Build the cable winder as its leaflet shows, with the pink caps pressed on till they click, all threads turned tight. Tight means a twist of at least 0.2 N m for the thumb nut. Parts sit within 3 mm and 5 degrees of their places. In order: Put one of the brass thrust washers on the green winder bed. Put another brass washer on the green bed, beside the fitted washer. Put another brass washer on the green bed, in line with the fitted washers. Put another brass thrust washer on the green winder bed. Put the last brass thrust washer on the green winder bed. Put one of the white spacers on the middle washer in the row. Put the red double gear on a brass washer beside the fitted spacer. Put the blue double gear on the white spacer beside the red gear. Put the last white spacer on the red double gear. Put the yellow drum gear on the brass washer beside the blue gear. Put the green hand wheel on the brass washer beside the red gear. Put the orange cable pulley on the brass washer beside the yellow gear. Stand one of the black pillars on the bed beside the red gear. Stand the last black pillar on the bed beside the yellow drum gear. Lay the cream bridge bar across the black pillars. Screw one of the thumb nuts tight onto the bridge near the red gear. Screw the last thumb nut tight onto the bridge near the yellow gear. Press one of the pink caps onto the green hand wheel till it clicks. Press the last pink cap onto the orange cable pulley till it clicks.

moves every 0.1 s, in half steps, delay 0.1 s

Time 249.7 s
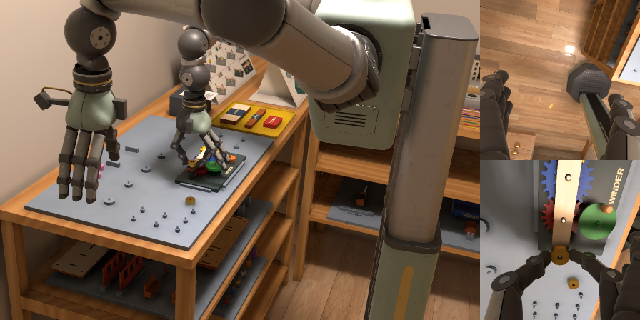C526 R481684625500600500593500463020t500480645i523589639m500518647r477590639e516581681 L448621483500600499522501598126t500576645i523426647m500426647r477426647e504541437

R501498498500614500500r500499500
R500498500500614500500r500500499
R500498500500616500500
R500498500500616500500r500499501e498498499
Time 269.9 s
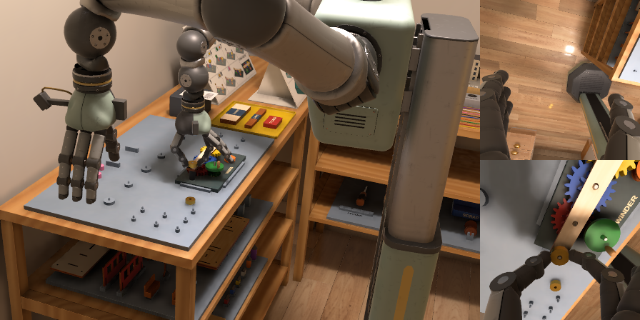C526 R481685625502600501598498518019t500480644i523599632m500517646r477598633e512574678 L448621483500600499522501598126t500576645i523426647m500426647r477426647e505541437

Rt500523490i500493505r500493505
Ri500493504r500493505
R504498500500504500500i500493504r500493504
R504498500500508500500i500493504r500493504
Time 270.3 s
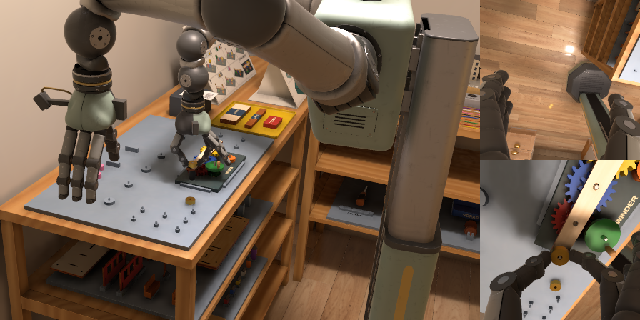C526 R481685624502600501598498518019t500481644i523591638m500517646r477591638e512574678 L448621483500600499522501598126t500576645i523426647m500426647r477426647e505541437

R504498500500514500500i500494504r500493504
R502498501500522500500i500494503r500493504
R502498501499528502500i500494503r500494503
R503498502499532502500i500494503
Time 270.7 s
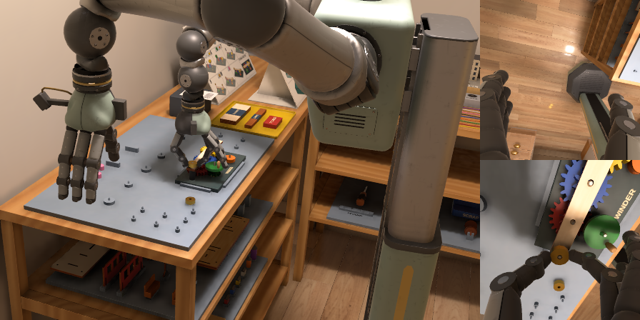C526 R481685624503600501600497506019t500481644i523583642m500518646r477582643e513575678 L448621483500600499522501598126t500576645i523426647m500426647r477426647e505541437

R503498502500532500500
R502498504500532500500r500498501
R502498504500532500500
R502498504500532500500e500498500
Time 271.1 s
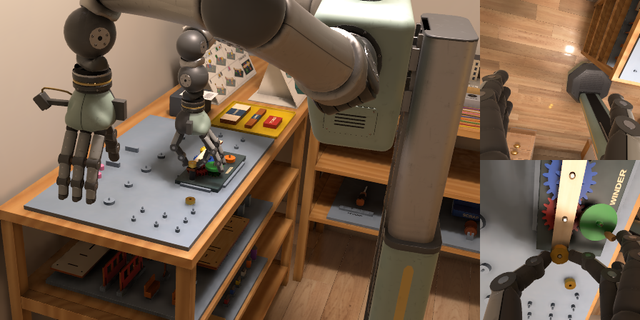C526 R481685624502600500599498485018t500481644i523578645m500517646r477579645e513576679 L448621483500600500522501598126t500576645i523426647m500426647r477426647e505541437

R503498502500532500500
R502498501500532500500
R502500501500532500500
R502498501500532500500
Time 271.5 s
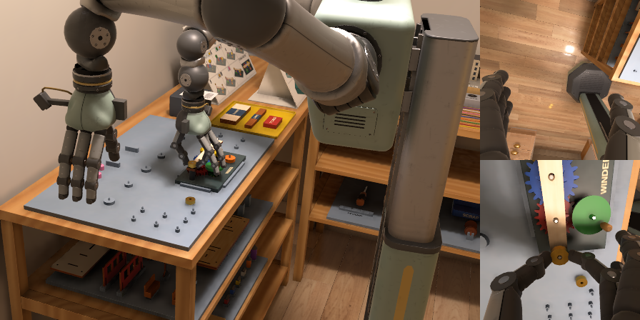C526 R481685624502600499592498460018t500481644i523578645m500517646r477578645e514577680 L448621483500600499522501598126t500576645i523426647m500426647r477426647e505541437

R502498501500530500500
R502500501499524502500
R503500499499516502500
R503498499500512500500
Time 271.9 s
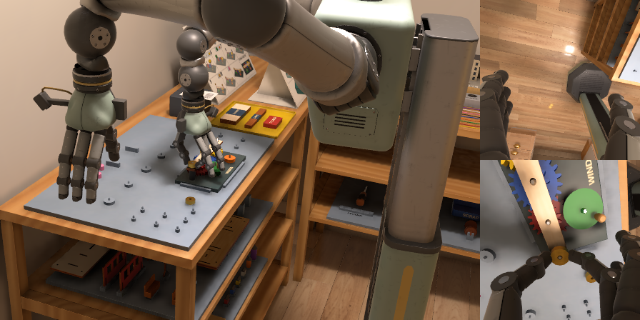C526 R481685624502600499582498443018t500481644i523578645m500517646r477578645e515578680 L448621483500600499522501598126t500576645i523426647m500426647r477426647e505541437

R502498501500512500500
R502500501500512500500
R503498499500512500500
R503498499500512500500
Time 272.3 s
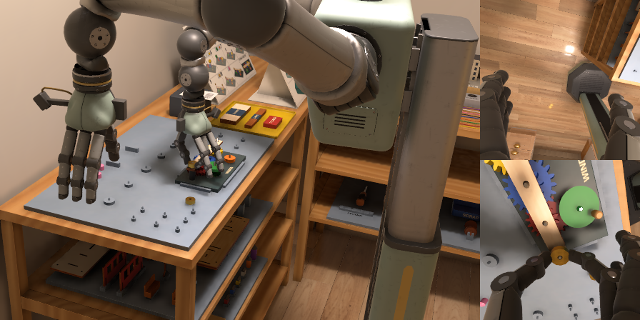C526 R481685624502600499578498437018t500481644i523578645m500517646r477578645e515578681 L448621483500600499522501598126t500576645i523426647m500426647r477426647e505541437

R502500501500512500500
R502498501500512500500
R502498501500512500500
R502500501500512500500
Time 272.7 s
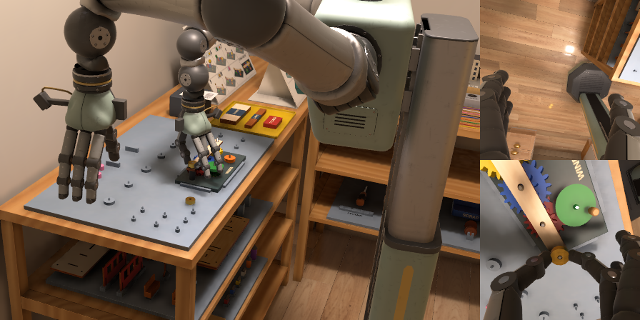C526 R481685624502600499573498432018t500481644i523578645m500517646r477578645e515579681 L448621483500600499522501598126t500576645i523426647m500426647r477426647e505541437

R502498501499514502500
R502498501499514502500
R502500501500512500500
R502500501500512500500
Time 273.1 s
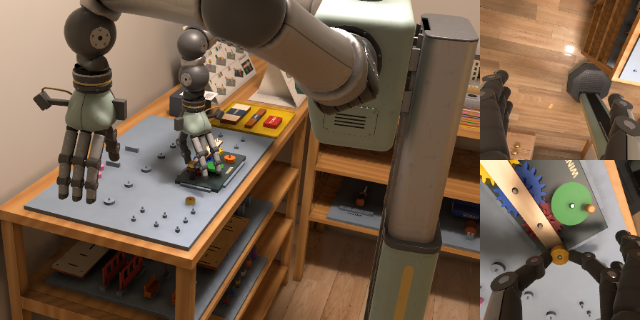C526 R481685624501600498568498426018t500481644i523578645m500517646r477578645e516579681 L448621483500600499522501598126t500576645i523426647m500426647r477426647e505541437

R503498499500512500500
R502498501500514500500
R502500501500512500500
R502500501500512500500
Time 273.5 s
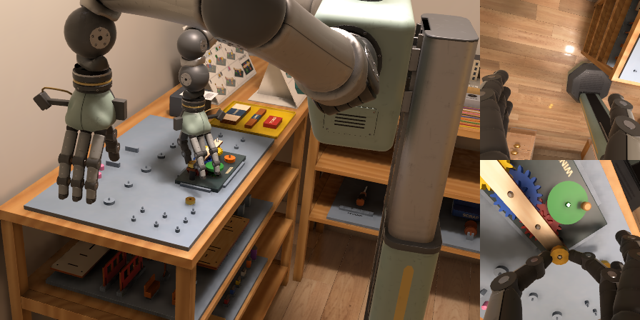C526 R481685624502600498561497421018t500481644i523578645m500517646r477578645e516580681 L448621483500600499522501598126t500576645i523426647m500426647r477426647e505541437

R502498501500512500500
R502498501500514500500
R502500501500514500500e497494501
R502500501500512500500
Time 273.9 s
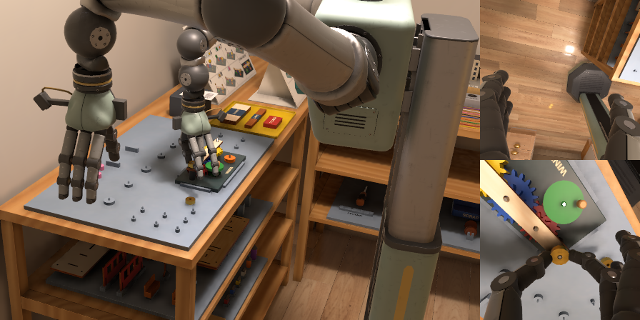C526 R481685624502600498555497417018t500481644i523578645m500517646r477578645e516580681 L448621483500600499522501598126t500576645i523426647m500426647r477426647e505541437

R502498501500496500500e499506502
Re501506503
hold
hold
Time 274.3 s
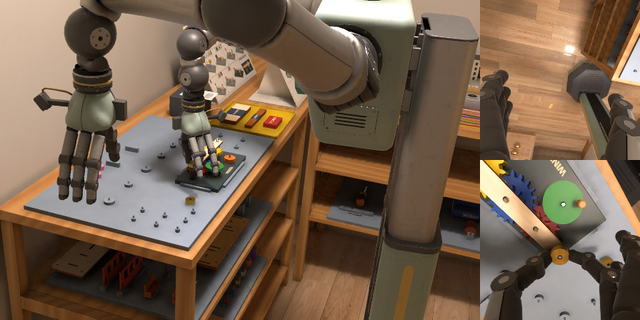C526 R481685624502600498556497417018t500481644i523578645m500517646r477578645e516580681 L448621483500600499522501598126t500576645i523426647m500426647r477426647e505541437

hold
Rt500514495m500479491
Rt500502499m500496499
Rt500499500m500501500
hold
Rt500499500
Rt500499500m500500499
Rt500496500m500503500
Rt500492500i500511494m500507500r500511494
Ri500514492m500507500r500514492
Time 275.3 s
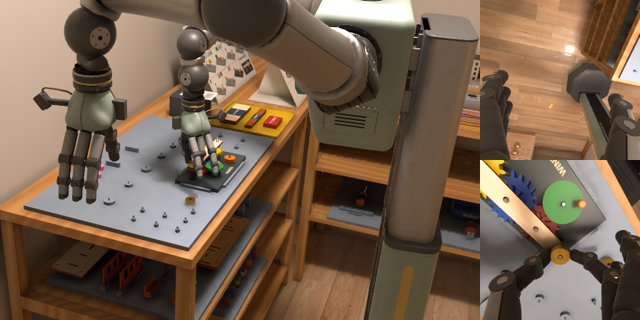C526 R481685625502600498555497417026t500478645i523578645m500521646r477578645e516580681 L448621483500600499522501598126t500576645i523426647m500426647r477426647e505541437

Rt500496500i500514492m500504500r500514492
Ri500513492r500513491
Ri500510493r500512491
R503496499i500509493
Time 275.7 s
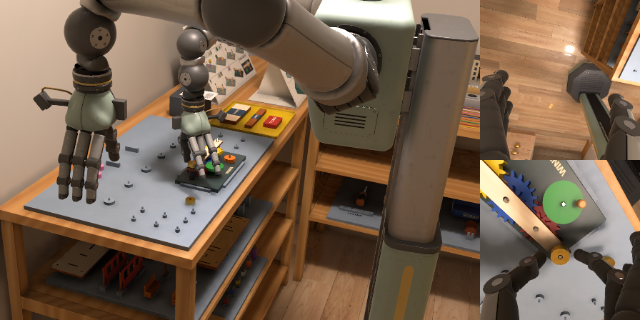C526 R481685625502600498555497417036t500473645i523593637m500526646r477593637e516580681 L448621483500600499522501598126t500576645i523426647m500426647r477426647e505541437

R503490499r500506495
R502480501
R502466501
R504464498i500504496
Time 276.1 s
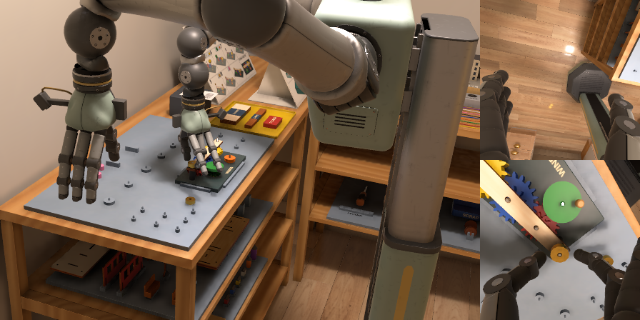C526 R481682625502600498555497417036t500473645i523599632m500526646r477602630e516578682 L448621483500600499522501598126t500576645i523426647m500426647r477426647e505541437

R503474490500496500500
R501492478500486500500
R500510456500472500500i500503498
R501526434498462499500
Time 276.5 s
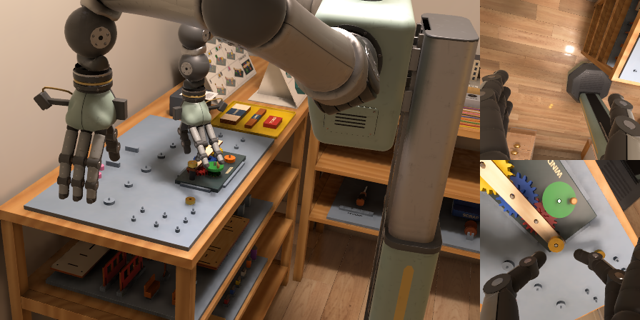C526 R481677622502600498559497419036t500473645i523600632m500526646r477602629e515576681 L448621483500600499522501598126t500576645i523426647m500426647r477426647e505541437

R502540416498452499500i500503497
R502546413498450499500
R503546423498456499500i500501499e449526432
R504536442500466500500e463518444
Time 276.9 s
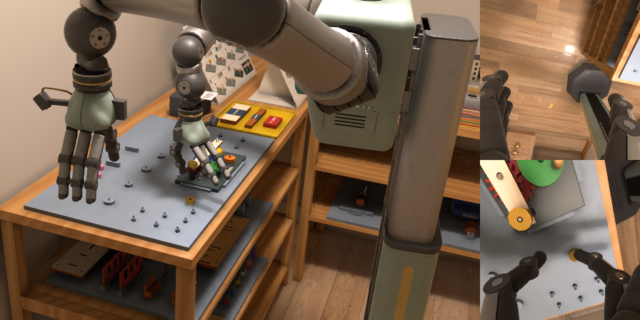C526 R481685605504600498582496443036t500473645i523602629m500526646r477602629e504581668 L448621483500600499522501598126t500576645i523426647m500426647r477426647e505541437

R504520470500480500500e480514467
R504510486497490501500e492506486
Re498500496
R502498501500500500500
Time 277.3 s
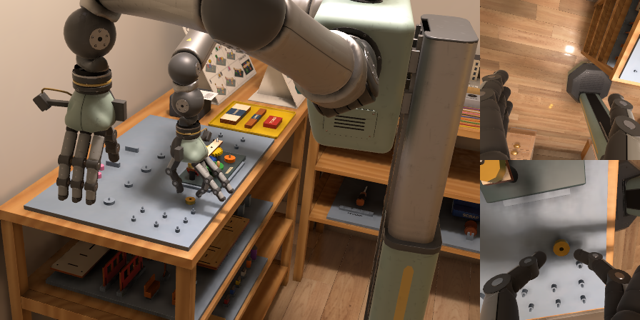C526 R481691596504600498591495459036t500473645i523603629m500526646r477602629e498584660 L448621483500600499522501598126t500576645i523426647m500426647r477426647e505541437

hold
hold
hold
hold
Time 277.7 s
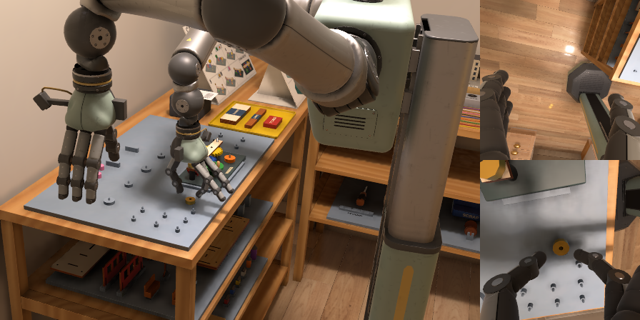C526 R481691597505600498591495459036t500473645i523603629m500526646r477602629e498584660 L448621483500600499522501598126t500576645i523426647m500426647r477426647e505542437

R503500502
R506502501
R506504501
R506504501
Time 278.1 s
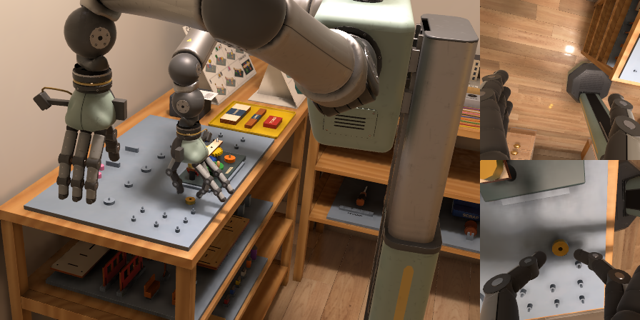C526 R481691597505600498591495458036t500473645i523603629m500526646r477602629e498584660 L448621483500600499522501598126t500576645i523426647m500426647r477426647e505542437

R506506501
R504508500
R502510501
R502508501
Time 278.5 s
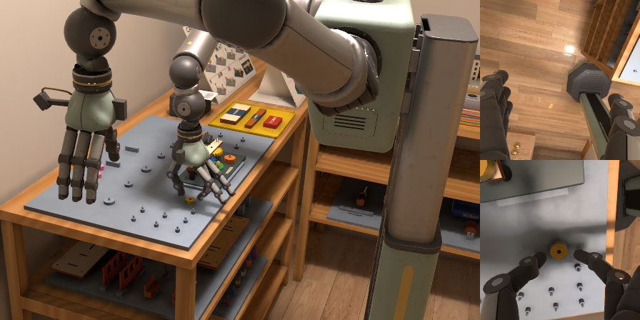C526 R482694596505600498591495458036t500473645i523603629m500526646r477602629e498586659 L448621483500600499522501598126t500576645i523426647m500426647r477426647e505542437

R502508501
R502508501
R502510501
R502510501
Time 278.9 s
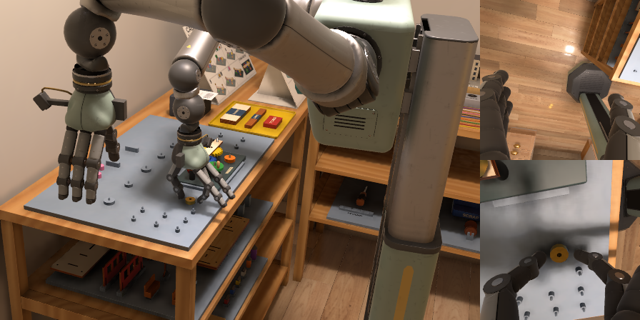C526 R482696596505600498591495458036t500473645i523603629m500526646r477602629e498587659 L448621483500600499522501598126t500576645i523426647m500426647r477426647e505542437

R502510501
R503508502
R503498502t500499501
hold
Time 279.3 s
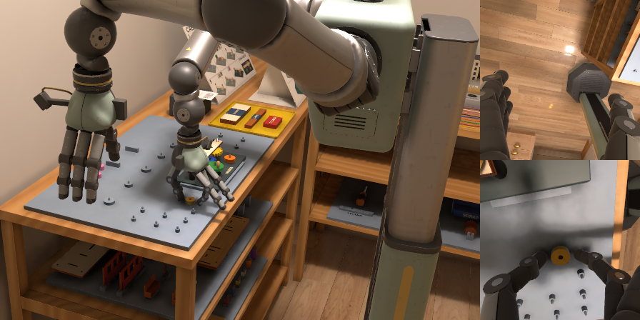C526 R482697597504600498591496458035t500473644i523603629m500526646r477602629e498588659 L448621483500600499522501598126t500576645i523426647m500426647r477426647e505542437

hold
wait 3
R504500500t500503500m500498500
Rt500505500m500496500
R504500500
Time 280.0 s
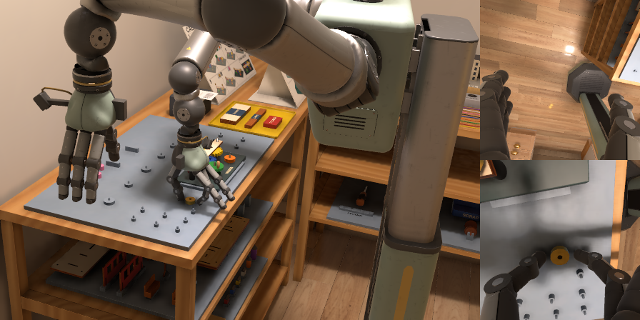C526 R482696597504600498591495458034t500473645i523603629m500525646r477602629e498588659 L448621483500600499522501598126t500576645i523426647m500426647r477426647e505542437

R504500500t500505500m500496501
Rt500505500m500496501
Rt500505500m500496500
Rt500506500m500494500
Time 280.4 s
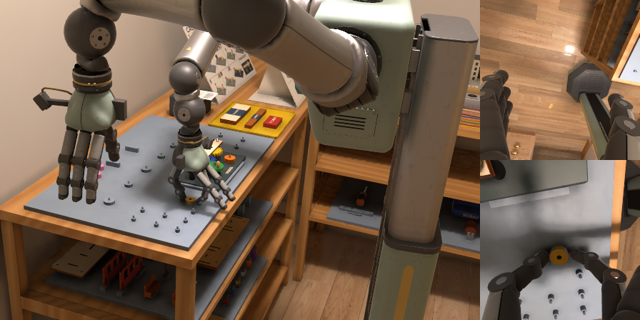C526 R482696596504600498591495458025t500478645i523603629m500520647r477602629e498588659 L448621483500600499522501598126t500576645i523426647m500426647r477426647e505542437

Rt500506500m500494500
Rt500502499m500497499
Rt500504498i500496503m500494497r500497503
Ri500494505r500494505
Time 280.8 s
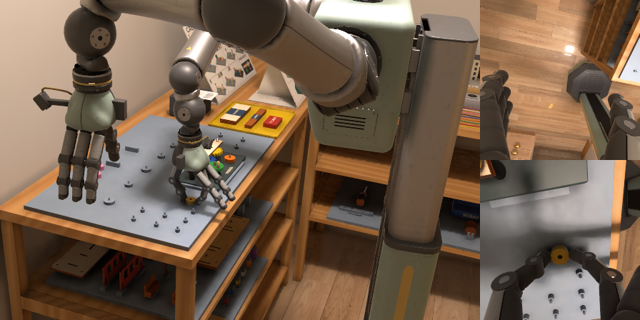C526 R482696596504600498591495458022t500479645i523602629m500519647r477602630e498588659 L448621483500600499522501598126t500576645i523426647m500426647r477426647e505542437

Rt500506498i500494505m500492498
Ri500494504m500493499r500495504
Ri500494504r500495504
Ri500494504m500493498r500494504
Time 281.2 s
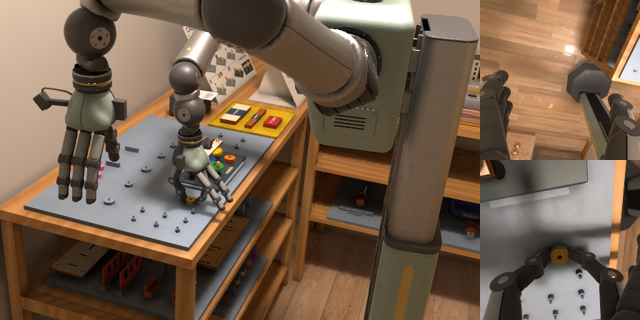C526 R482696596504600498591495458021t500479645i523594635m500518647r477596635e498588659 L448621483500600499522501598126t500576645i523426647m500426647r477426647e505542437

hold
R502494501
R502484501i500497502r500497502
R503462502499498502500
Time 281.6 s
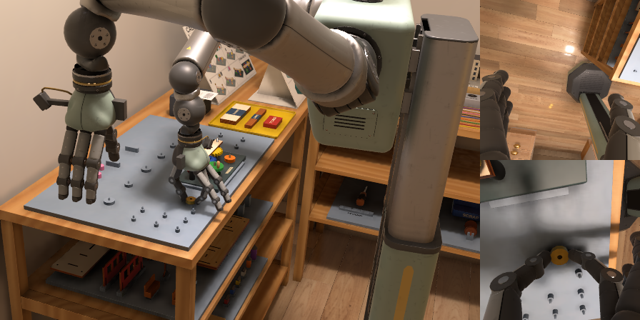C526 R482695596505600498591495459021t500480645i523591638m500518647r477590638e498587659 L448621483500600499522501598126t500576645i523426647m500426647r477426647e505542437

R503442506499496502500
R505430519500486500500
R509428533500470500500
R514438556500450500500
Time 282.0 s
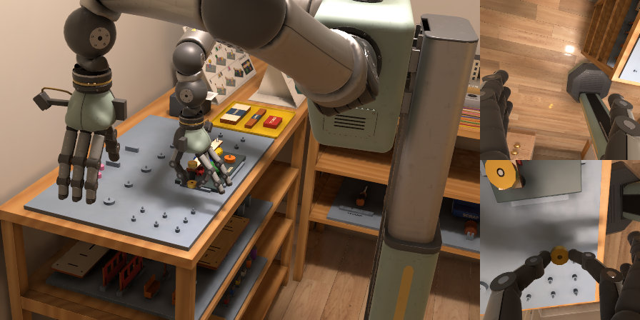C526 R483681600504600499595496470021t500480645i523589639m500518647r477589640e501578664 L448621483500600500522501598126t500576645i523426647m500426647r477426647e505542437

R517454575500434500500e543452553
R521476588500422500500e550462554
R522490594500416500500
R524498595500414500500
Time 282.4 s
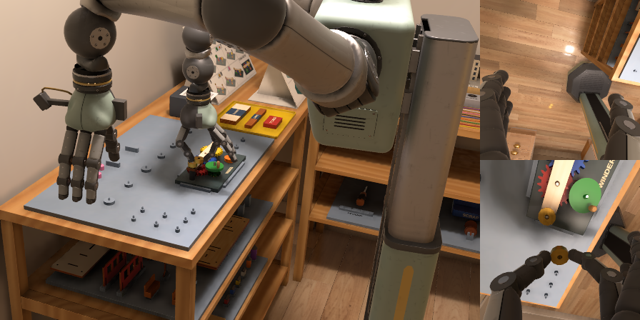C526 R486675618504600501597496524021t500480645i523589639m500518647r477589640e512569677 L448621483500600499522501598126t500576645i523426647m500426647r477426647e505542437

R523500596502412501500
R523500596502412501500
R521498595500414500500e570490547
R521498595500412500500e573492545
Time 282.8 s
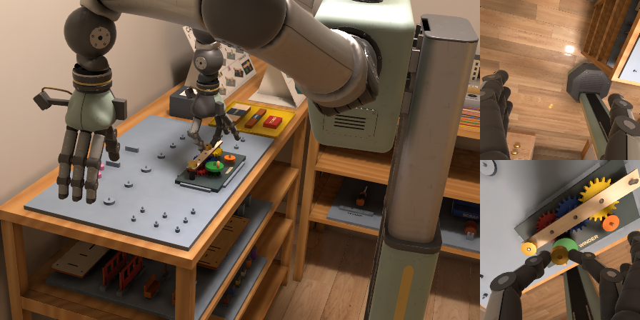C526 R490675636503600503569496573021t500480645i523589639m500518647r477589640e523568686 L448621483500600500522501598126t500576645i523426647m500426647r477426647e505542437

R522500594502412501500e578508545
R521500591502416501500e580522542
R520502590502418501500
R518510577502430501500
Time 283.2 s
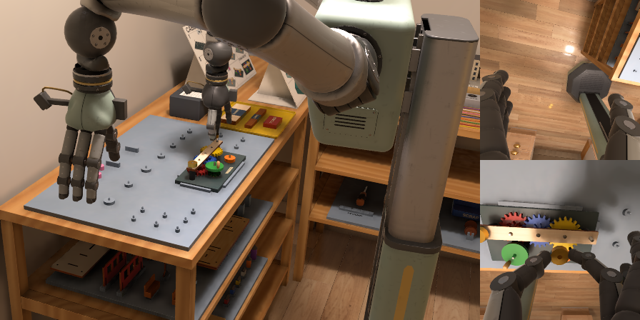C526 R494675657500600504512496599021t500480645i523589639m500518647r477589640e541570696 L448621483500600499522501598126t500576645i523426647m500426647r477426647e505542437

R514518556500446500500
R509518533500466500500e523518509
R504512516502484501500e511520504
R501506505502494501500
